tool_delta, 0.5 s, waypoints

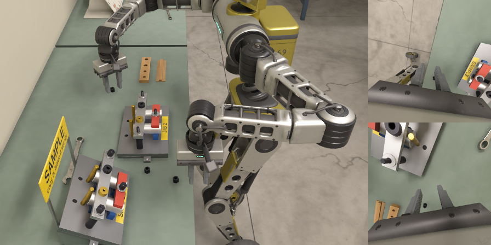R -259 812 1156, 0 100 1, -79 0 -61, 39. L 39 752 658, 0 100 0, -100 0 -2, 26. Base. Camera 924, 0 65 76, 100 0 0

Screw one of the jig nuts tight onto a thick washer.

R375449566500500431500 L500500500 B500500500
